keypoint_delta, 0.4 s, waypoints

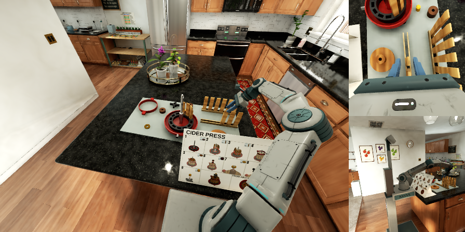R 369 542 630, -50 86 13, 23 -1 97, 34. Base. Head 11 44. Camera 714, 0 70 72, 100 0 0

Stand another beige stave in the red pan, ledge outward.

R498533505498498499499499499 B500500500
